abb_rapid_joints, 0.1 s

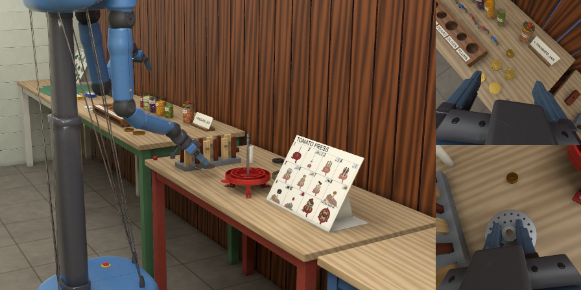R joints -19 -7 75 -40 -38 61, 488 -167 829, 66 -19 -73, -28 -96 0, 27. L joints 38 8 129 0 -95 0, 461 513 1195, 53 41 -74, 62 -79 0, 94. Torso joints 845. Base. Camera -915 -2799 1673, 47 85 -25, 87 -49 0
T_ROB_R: MoveAbsJ [-19.0,-6.6,74.7,-39.8,-37.6,60.7], vmax, fine, tool0;
T_ROB_R: g_MoveTo 27.2;
T_ROB_L: MoveAbsJ [37.9,8.2,128.5,-0.1,-94.7,-0.1], vmax, fine, tool0;
T_ROB_L: g_MoveTo 94.0;
Set_torso [845.0];
Set_base [0.0,0.0,0.0];

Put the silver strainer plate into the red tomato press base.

T_ROB_R: MoveAbsJ [-12.7,-9.7,86.6,-32.4,-42.0,48.5], vmax, fine, tool0;
T_ROB_R: g_MoveTo 0.0;
T_ROB_L: MoveAbsJ [37.9,8.2,128.4,-0.2,-94.7,0.0], vmax, fine, tool0;
Set_base [-0.1,0.0,0.0];
